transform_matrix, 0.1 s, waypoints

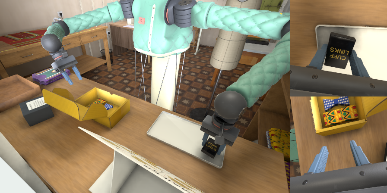R 729 -15 988, -9 46 -88, 98 19 0, 50. L 585 696 892, 1 0 -100, -1 -100 0, 49. Base. Camera 1024 727 1390, -62 -52 -59, -65 76 0
right matrix: -0.171 0.981 -0.094 0.729 0.864 0.195 0.464 -0.015 0.473 -0.002 -0.881 0.988; gripper: 0.050
left matrix: 1.000 -0.014 0.008 0.585 -0.014 -1.000 0.002 0.696 0.008 -0.002 -1.000 0.892; gripper: 0.049
base: 0.000 0.000 0.000

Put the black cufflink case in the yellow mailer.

right matrix: -0.159 0.984 -0.082 0.729 0.868 0.179 0.463 -0.015 0.470 0.002 -0.883 0.988
left matrix: 1.000 -0.005 -0.003 0.593 -0.005 -1.000 0.005 0.655 -0.003 -0.005 -1.000 0.932; gripper: 0.046
